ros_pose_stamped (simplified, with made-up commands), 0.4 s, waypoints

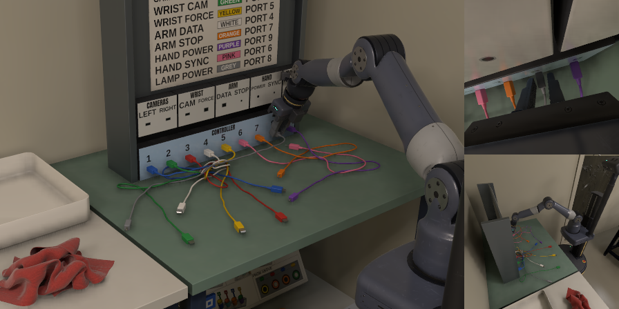R 770 -177 40, 46 0 -89, -1 -100 -1, 23. Base. Camera -600 1120 795, 71 -58 -40, -63 -78 2
pose: {position: {x: 0.7701, y: -0.1766, z: 0.0396}, orientation: {x: -0.972, y: 0.007, z: -0.235, w: 0.004}}
gripper: {position: 0.0228}
base: {forward: 0.0000, left: 0.0000, turn_left: 0.000}

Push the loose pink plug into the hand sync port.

pose: {position: {x: 0.7439, y: -0.1817, z: 0.0687}, orientation: {x: -0.972, y: -0.027, z: -0.234, w: 0.012}}
gripper: {position: 0.0268}
